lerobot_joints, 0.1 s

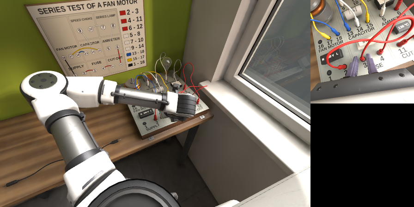R joints -26 102 97 138 -60 -87 -110, 605 -227 61, 56 -6 -82, -10 -99 0, 24. Torso joints 577. Base. Camera 244 -28 568, 63 -24 -74, -35 -94 0
{"j1.pos": -26.4, "j2.pos": 102.0, "j3.pos": 97.0, "j4.pos": 138.5, "j5.pos": -59.6, "j6.pos": -87.0, "j7.pos": -110.1, "grip.pos": 22, "t1.pos": 577.2, "forward.pos": 0.0, "left.pos": 0.0, "turn_left.pos": 0.0}

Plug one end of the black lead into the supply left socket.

{"j1.pos": -26.5, "j2.pos": 102.2, "j3.pos": 96.5, "j4.pos": 138.7, "j5.pos": -60.2, "j6.pos": -87.2, "j7.pos": -110.0, "grip.pos": 22, "t1.pos": 577.2, "forward.pos": 0.0, "left.pos": 0.0, "turn_left.pos": 0.0}
